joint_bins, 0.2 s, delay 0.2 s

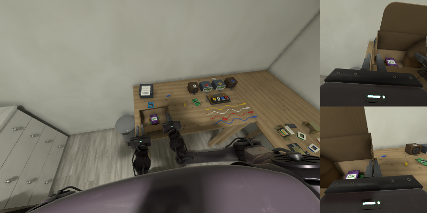R joints 22 34 -93 87 75 -22 41, 505 -138 919, 100 1 -10, 1 -100 -1, 2. L joints 10 23 -87 92 81 -16 22, 438 55 936, 99 0 -12, 0 -100 0, 17. Torso joints 845. Base. Head -10 53. Camera 126 -15 1547, 59 -11 -80, -18 -98 0

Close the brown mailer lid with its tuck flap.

128 128 128 127 128 128 128 1 141 160 128 148 95 124 137 133 128 128 128 128 128 128
